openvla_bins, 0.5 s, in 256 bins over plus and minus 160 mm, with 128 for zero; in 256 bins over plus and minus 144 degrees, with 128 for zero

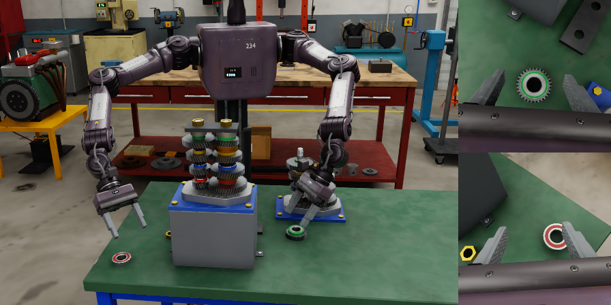R -278 212 1236, 47 83 -29, -78 24 -58, 74. L 198 186 1309, -51 85 12, -34 -33 88, 81. Base. Camera 719, -2 -93 -36

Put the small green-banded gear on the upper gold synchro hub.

113 144 110 128 130 128 172 128 128 128 128 128 128 187 128 128 128
